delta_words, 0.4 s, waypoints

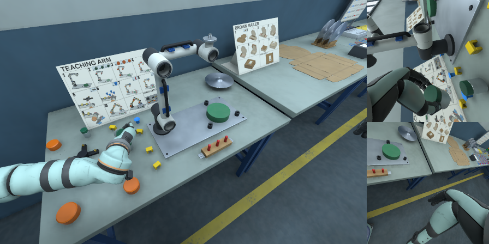R 347 225 164, -19 94 -28, 53 34 77, 81, tips 13 -10 103, 18 89 104, 3 90 105. L -227 436 354, -61 56 56, -53 24 -82, 33, tips 13 -16 104, 18 -61 105, 3 -61 105. Base. Head 0 36. Camera 552, 0 72 69, 100 0 0

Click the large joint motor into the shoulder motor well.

R right 0t500500500i500500500 L right 132 down 17 near 36 tipaway 10 cw 14 tipleft 22 close 15t501480495i499514497m500507498 B500500500
